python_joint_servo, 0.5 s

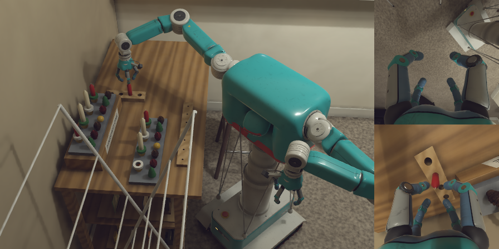R joints 75 113 -88 86 111 -76 10, 331 -672 891, 1 0 -100, 92 -40 1, 42, tips 0 -27 123, 27 0 123, 0 28 123, -27 0 123. L joints 57 91 -26 135 -68 102 -27, 306 337 963, -1 1 -100, 0 -100 -1, 70, tips 0 42 123, 41 0 123, 0 -41 123, -42 0 123. Torso joints 334. Base. Camera 1087 751 2100, -45 -56 -70, -78 63 0
right.servo_j([1.310, 1.979, -1.528, 1.497, 1.934, -1.335, 0.171])
right.gripper.move(0.042)
right.move_thumb(0.000, -0.027, 0.123)
right.move_index(0.027, 0.000, 0.123)
right.move_middle(0.000, 0.028, 0.123)
right.move_ring(-0.027, 0.000, 0.123)
left.servo_j([0.994, 1.590, -0.447, 2.353, -1.179, 1.782, -0.475])
left.gripper.move(0.070)
left.move_thumb(0.000, 0.042, 0.123)
left.move_index(0.041, 0.000, 0.123)
left.move_middle(0.000, -0.041, 0.123)
left.move_ring(-0.042, 0.000, 0.123)
torso.move(0.334)
base.move(0.000, 0.000, 0.000)

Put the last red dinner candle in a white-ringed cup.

right.servo_j([1.224, 1.937, -1.594, 1.511, 1.953, -1.174, 0.168])
left.move_thumb(0.000, 0.042, 0.124)
left.move_index(0.042, 0.000, 0.123)
left.move_middle(0.000, -0.042, 0.123)
